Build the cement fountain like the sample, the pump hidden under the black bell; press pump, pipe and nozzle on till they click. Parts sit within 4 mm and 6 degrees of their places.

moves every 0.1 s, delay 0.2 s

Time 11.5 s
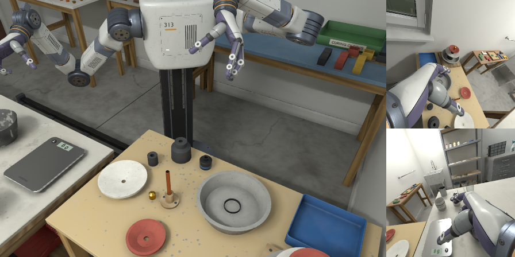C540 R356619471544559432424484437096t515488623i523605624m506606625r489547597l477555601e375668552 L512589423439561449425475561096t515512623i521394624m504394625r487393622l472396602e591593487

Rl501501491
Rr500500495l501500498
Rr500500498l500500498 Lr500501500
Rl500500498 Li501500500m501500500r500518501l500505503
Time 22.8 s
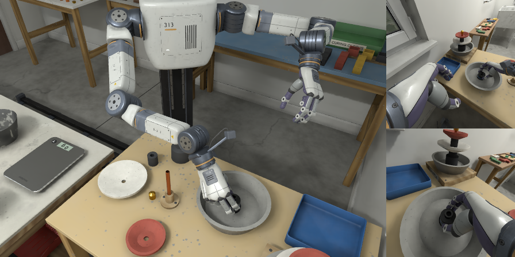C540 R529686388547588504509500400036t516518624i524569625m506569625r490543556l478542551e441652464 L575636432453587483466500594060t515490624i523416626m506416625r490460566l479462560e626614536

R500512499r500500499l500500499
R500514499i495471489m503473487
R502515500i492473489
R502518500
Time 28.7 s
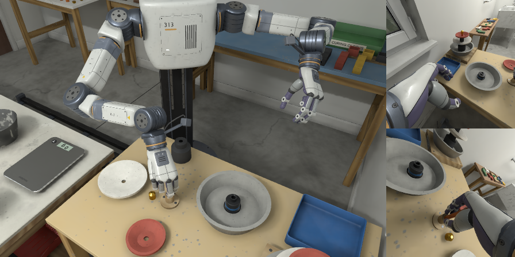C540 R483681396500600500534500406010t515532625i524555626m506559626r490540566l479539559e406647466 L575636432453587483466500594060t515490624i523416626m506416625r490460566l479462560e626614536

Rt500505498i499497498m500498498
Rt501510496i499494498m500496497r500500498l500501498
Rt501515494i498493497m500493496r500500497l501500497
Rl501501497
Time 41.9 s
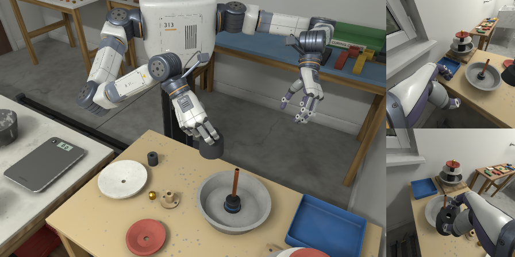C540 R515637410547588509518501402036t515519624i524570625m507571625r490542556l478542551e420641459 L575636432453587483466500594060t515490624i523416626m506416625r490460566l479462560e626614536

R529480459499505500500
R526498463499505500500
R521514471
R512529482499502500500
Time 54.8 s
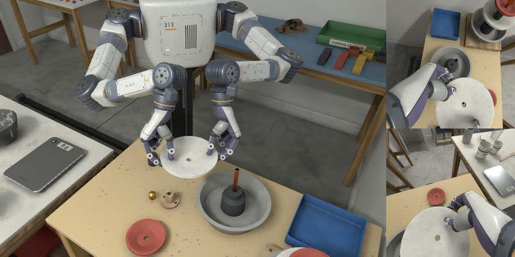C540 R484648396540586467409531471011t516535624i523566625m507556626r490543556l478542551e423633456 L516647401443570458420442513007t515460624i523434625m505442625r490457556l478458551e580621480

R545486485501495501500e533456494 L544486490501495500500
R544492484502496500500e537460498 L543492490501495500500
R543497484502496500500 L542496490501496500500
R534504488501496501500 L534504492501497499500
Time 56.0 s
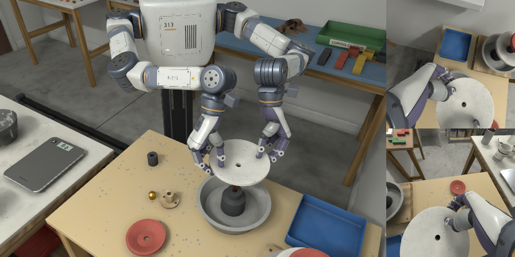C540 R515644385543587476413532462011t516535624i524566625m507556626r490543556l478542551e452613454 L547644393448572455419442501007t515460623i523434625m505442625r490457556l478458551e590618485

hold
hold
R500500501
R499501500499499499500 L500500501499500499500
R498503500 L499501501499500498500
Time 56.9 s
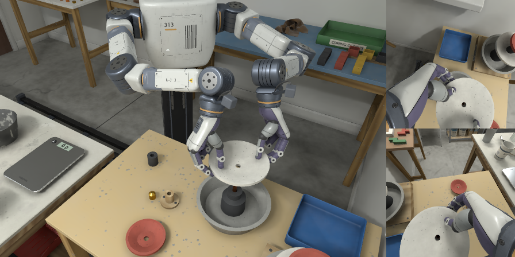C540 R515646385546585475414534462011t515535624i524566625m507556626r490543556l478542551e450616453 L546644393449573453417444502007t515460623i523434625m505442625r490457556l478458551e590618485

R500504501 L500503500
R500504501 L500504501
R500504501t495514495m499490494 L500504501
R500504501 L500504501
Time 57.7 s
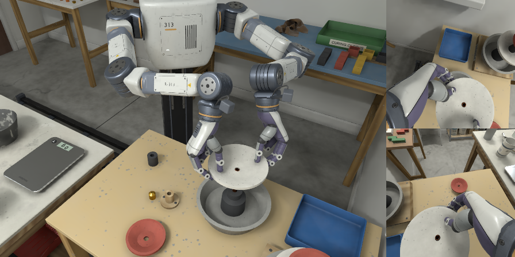C540 R515649385546585475414535462011t515535624i524566625m507556626r490543556l478542551e449618454 L546648393450573453417444502007t515460623i523434625m505442625r490457556l478458551e590620485

R499499501500500501500
hold
Lt499489496i499506498
R500504500 L501504500
R500513500 L501513500
R500523501 L501522501
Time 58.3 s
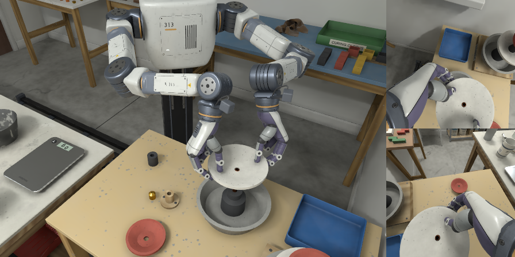C540 R515649385545585474414534461011t515535624i524566625m507556626r490543556l478542551e449618454 L546648393450573453417444502007t515460623i523435625m505442625r490457556l478458551e590620485

R500528501 L500527501e503509504
R500529501 L500528501e502511504
R499529500 L500528500e500512503
R499525500 L500524500e499513503
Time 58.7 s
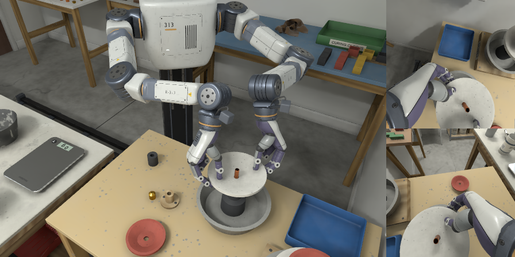C540 R515658385545585474414534462011t515535624i524566625m507556626r490543556l478542551e449622454 L546657393450573453417444502007t515460623i523435625m505442625r490457556l478458551e590624486

R499519500 L500518501e499508501
R500511501 L500511501e500504501
R500509501 L501508501
R500506501 L501505501
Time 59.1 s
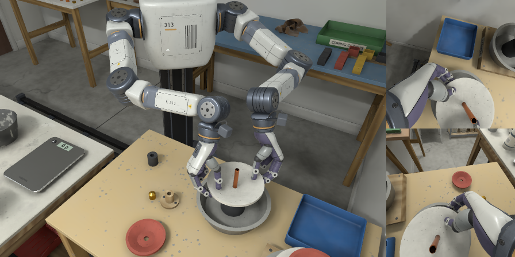C540 R515667384545585474414534461011t515535624i524566625m507556626r490543556l478542551e448627455 L546666393450573453417444502007t515460623i523435625m505442625r490457556l478458551e590628487

hold
L500500500
hold
hold
R499501500500500500500t497507498i500497499m499495497 Lt499494498i500503499m500506497
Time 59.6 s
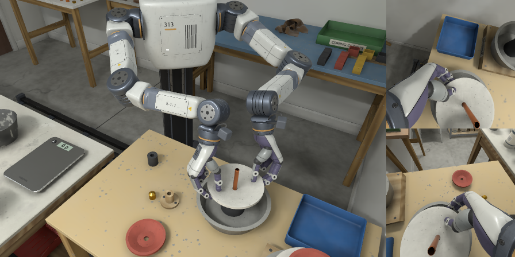C540 R515669385546585474414534461011t515535624i524566625m507556625r490543556l478542551e448628455 L546668393450573453417444502007t515460623i523435625m505442625r490457556l478458551e590629488

R499500500t500499500i500499500m500499500 L500499500t500501500i500501500m500501500
Rt500498500i500502500m500502500 L500498500t500502500i500498500m500498500
R500498500t500496500i500505500m500505500 Lt500504500i500496500m500496500
Rt499490500i500511500m500517499r500499502l500499501 L499498500t500514500i500489500m500487499r500501502l500501501
R500496501t499475500i500522500m500530499r501497503l501497503 L500497501t500527501i500474500m500473499r500500504l501502505
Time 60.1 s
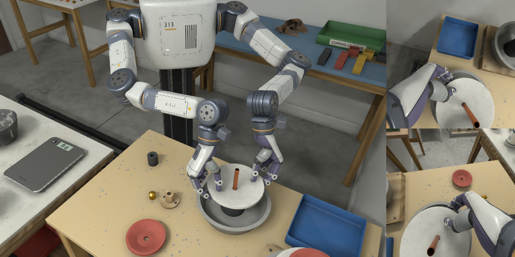C540 R515669385546585475414535462014t516533624i524566626m507557626r490543556l478542551e448628455 L546667393450573453417444502009t515462624i523434625m505441626r490457556l478458551e590629488

R495489504t500473501i500523500m500529500r500498506l500499504 L505490506t500524501i500476500m500475499r500501504l500501504
R488482507500499500500t500481500i500513500m500518500r500499504l501499503e482493495 L511484512i500490500m501487500r500503504l501502504
R481482513498495501500i500503500m500506500l500501504 L513483516498505498500t500506500i500505500m501498500r500502504l500501504
R476489519497491502500r500500502l501499504 L510488518497510496500m501502501r500501505l501500504
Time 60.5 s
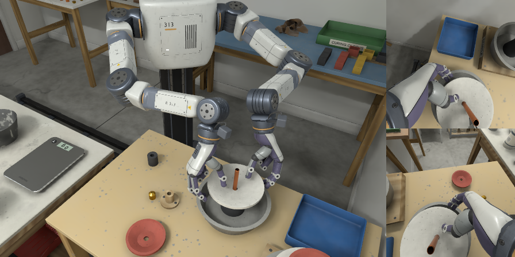C540 R514667385546585474414534461059t515512625i524587626m507585625r490540559l478540554e447628455 L547666394450573453417444502056t515484625i523410625m505417625r490458560l478460554e591628488

R471499525496486502500r500500502l501499504 L507496522496514494500i501505500
R468506529495482502500r500500502 L505501525495517493500m500501500
R467510531494480502500r500500502 L504504522494518492500l500500501
R467510532494480503500r500500502e441508512 L503503517494519492500
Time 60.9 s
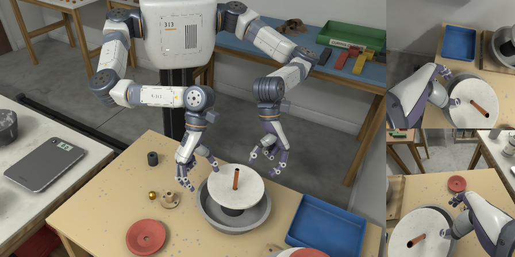C540 R506662392547585476418531451072t515504624i524591626m507591625r490540563l479539558e432629454 L551661401448573456416448513060t515490625i523415625m507415625r490460565l479461559e599627494

R468510532494480503500r500500502 L501503513494519492500
R467510532495480503500 L502503512494518492500e515497517
R467510532495480503500 L502504513494518492500
R467509531494481503500 L502503514494518492500
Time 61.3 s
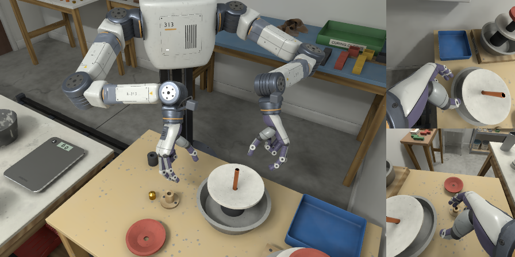C540 R493666405549585481433523429072t515503624i524591626m507591625r490540565l479539559e409633459 L552662409446576463417460538060t515491625i524416625m506416625r490460566l478461560e606628502

R468509531494481503500 L502504515494519492500
R468510531495480502500 L502504515494519493500
R468510531495480502500e450489535 L502505516494518493500
R467509531494480503500 L502504516494518492500
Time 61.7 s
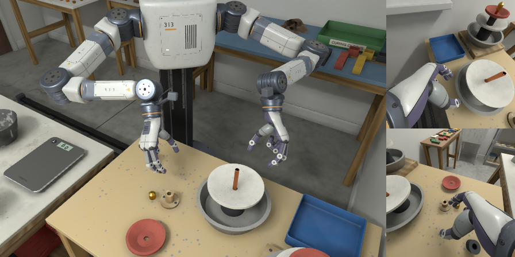C540 R480670418549586488454514412072t515503624i524591626m507591625r490540566l479539559e388634469 L553664414446579470426473561060t515491625i524416625m506416625r490460566l478461560e612627509

R468509532494481503500 L501504517494518492500
R469509531494481503500 L502504516494518492500
R474508525496485502500 L502504516494518493500
R480505518497488501500 L502504516494518493500
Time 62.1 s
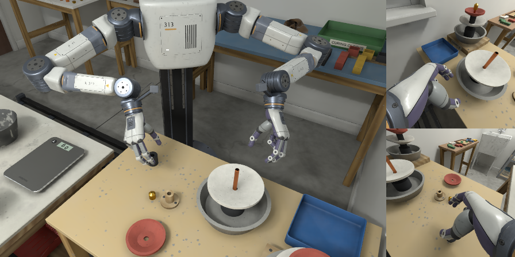C540 R467673430548587494479505402072t515503624i524591626m507591625r490540566l479539559e370629484 L554665421448582477441486580060t515491625i524416625m506416625r490460566l478461560e617627517

R490503510498493500500 L501504514495515494500
L501503510497511495500
R500501500 L501502505499506497500
hold
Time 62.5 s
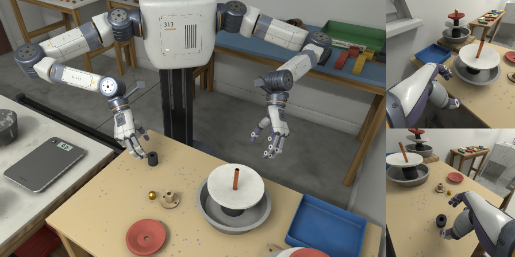C540 R459676439547588498496500400072t515503624i524591626m507591625r490540566l479539559e360624495 L555667427452586482461498592060t515491625i524416625m506416625r490460566l478461560e621626524

hold
hold
hold
R503508499t500513500i500490499m500488500
R507516499500501501500
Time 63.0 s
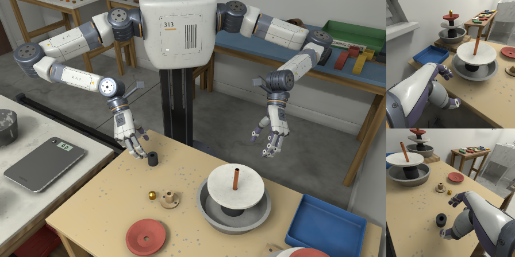C540 R459676439548588498496500400072t515503624i524591626m507591625r490540566l479539559e360624496 L555668429453587483466499594060t515491625i524416625m506416625r490460566l478461560e621625525

R510523499t500512500i500490500m500488500
R511523500t500510500i500488500m500488500
R510521500t500509500i500488500m500488500
R509516500t500509500i500488500m500488500
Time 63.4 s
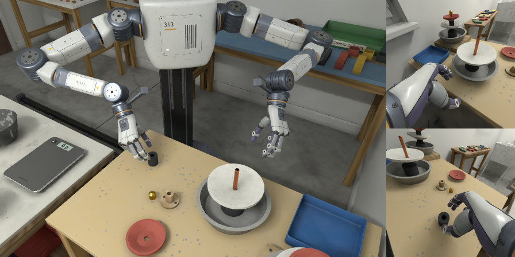C540 R462682438547588498496500400047t515516624i524579625m507577626r490540566l479539559e362628493 L555668429453587483466499594060t515491625i524416625m506416625r490460566l478461560e621625525

R505510499t500509500i500495500m500494500
Rt500499500i499500500m500499499
R500501500501500500500t501506498i499498499m500497498r500500499l500500499
Rt501512496i499494498m499494497r500500497l500500497
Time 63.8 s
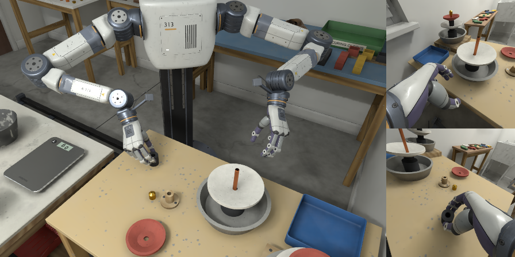C540 R465688438547588497495500400030t515523625i524568626m507567626r490540566l479539559e365633491 L555668429453587483466499594060t515491625i524416625m506416625r490460566l478461560e621625525

R501500500t501517496i499492498m499492497l501500497
Rr500500497
Ri499492498m500492497r500500497l501501497
hold
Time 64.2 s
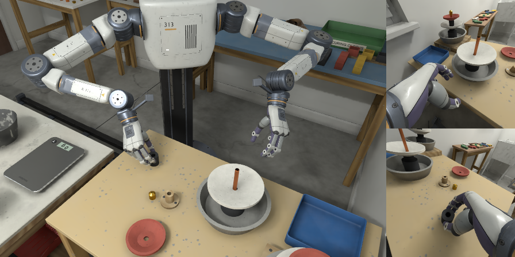C540 R465688438547588498496500400028t515524624i523568625m506566625r490540563l479539557e365633491 L555668429453587483466499594060t515491625i524416625m506416625r490460566l478461560e621625525

Rm500492498r500500497l500500498
Rr500501497l500500498
hold
hold
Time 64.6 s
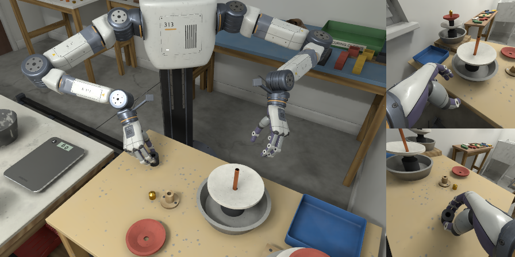C540 R465688438547588498496500400028t515524624i523568625m506566625r490540560l479540554e365633491 L555668429453587483466499594060t515491625i524416625m506416625r490460566l478461560e621625525

Rt501516496r500501498l500501498
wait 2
R501488499r499501499l500501499e499493497
R505476496e501490493 Le501497500
R516467487e510492482
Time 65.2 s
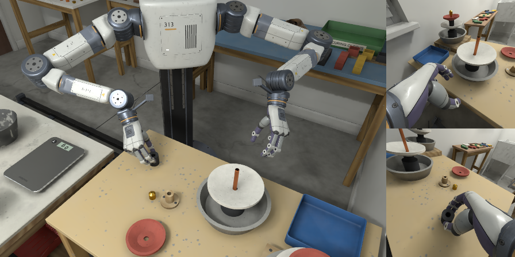C540 R465688438547588498496500400028t515524624i523568625m506566625r490542557l478541551e365633491 L555668429453587483466499594060t515491625i524416625m506416625r490460566l478461560e621625525

R528467479e522498471
R537469473e531501464
R541470470e537500462
R541472469e539498464
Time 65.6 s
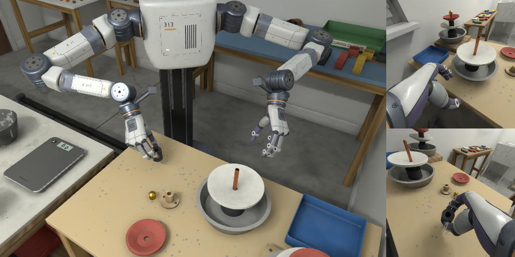C540 R472676433547588498495500400028t515524624i523568625m506566625r490542556l478542551e372630481 L555668429453587483466499594060t515491625i524416625m506416625r490460566l478461560e621625525

R541472469e541496466
R541472469e542494469
R541473470e541491472 L500500500
R541472469e544489474
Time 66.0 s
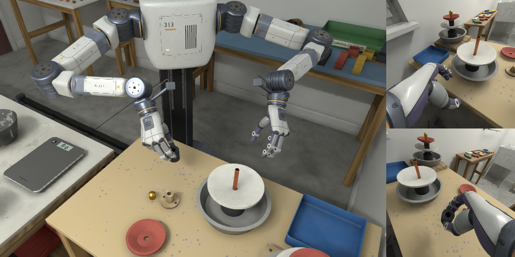C540 R488665420547588499496501400028t515524624i523568625m506566625r490542556l478542551e388629467 L555668429453587483466499594060t515491625i524416625m506416625r490460566l478461560e621625525

R541473469e544488477
R541472469e544486480
R540473470e545485483
R541472470e548483485
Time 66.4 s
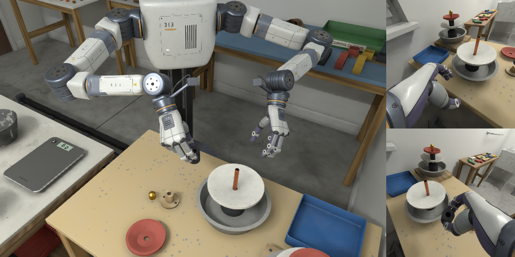C540 R502655409547588499496501400028t515524624i523568625m506566625r490542556l478542551e401626459 L555668429453587483466499594060t515491625i524416625m506416625r490460566l478461560e621625525

R541472470e549481488
R540474470
R536478472
R526491480
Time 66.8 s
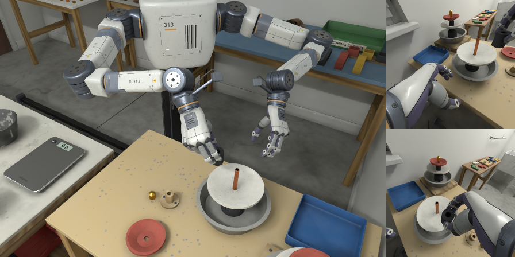C540 R520643396547588499496501400028t515524624i523568625m506566625r490542556l478542551e425617452 L555668429453587483466499594060t515491625i524416625m506416625r490460566l478461560e621625525

R515504488
R505508495
hold
hold
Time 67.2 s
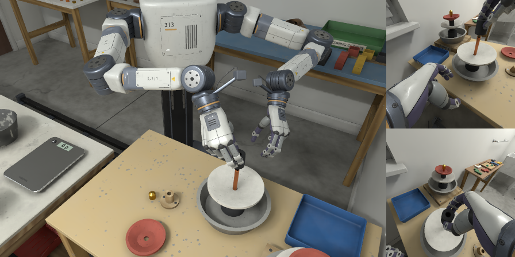C540 R529640389546589499496501400028t515524624i523568625m506566625r490542556l478542551e435615452 L555668429453587483466499594060t515491625i524416625m506416625r490460566l478461560e621625525

hold
R500500500
hold
hold
R499501500499500501500
